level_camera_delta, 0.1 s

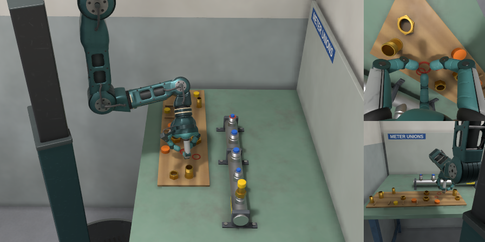R 7 1086 1272, 0 100 0, -20 0 98, 26, tips 0 -22 136, 19 11 136, -18 10 136. Base. Camera 1960, 0 60 80, 100 0 0

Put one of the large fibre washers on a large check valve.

R543467489499485500485t500502499i496498498m504498498 B500500500
